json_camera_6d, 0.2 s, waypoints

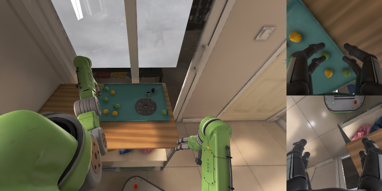R 252 295 554, 0 70 72, -91 -30 29, 126, tips 18 -74 147, 18 74 147, -18 74 147, -18 -74 147. L -371 -7 802, -5 74 68, -79 -44 43, 43, tips 18 29 147, 18 -29 147, -18 -29 147, -18 30 147. Base. Head 25 46. Camera 663, 0 -70 -72
{"right": {"position": [0.252, 0.295, 0.554], "rotation": [-0.423, 0.649, -0.632, -0.906, -0.303, 0.294], "gripper": 0.126, "thumb": [0.018, -0.074, 0.147], "index": [0.018, 0.074, 0.147], "middle": [-0.018, 0.074, 0.147], "ring": [-0.018, -0.074, 0.147]}, "left": {"position": [-0.371, -0.007, 0.802], "rotation": [-0.616, 0.512, -0.599, -0.787, -0.443, 0.429], "gripper": 0.043, "thumb": [0.018, 0.029, 0.147], "index": [0.018, -0.029, 0.147], "middle": [-0.018, -0.029, 0.147], "ring": [-0.018, 0.030, 0.147]}, "base": [0.000, 0.000, 0.000], "head": [0.436, 0.799]}

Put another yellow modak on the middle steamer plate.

{"right": {"position": [0.252, 0.295, 0.554], "rotation": [-0.423, 0.650, -0.632, -0.906, -0.304, 0.293], "gripper": 0.126, "thumb": [0.018, -0.074, 0.147], "index": [0.018, 0.074, 0.147], "middle": [-0.018, 0.074, 0.147], "ring": [-0.018, -0.074, 0.147]}, "left": {"position": [-0.334, -0.023, 0.830], "rotation": [-0.482, 0.599, -0.640, -0.876, -0.350, 0.333], "gripper": 0.043, "thumb": [0.018, 0.029, 0.147], "index": [0.018, -0.029, 0.146], "middle": [-0.018, -0.029, 0.146], "ring": [-0.018, 0.029, 0.146]}, "base": [0.000, 0.000, 0.000], "head": [0.434, 0.799]}
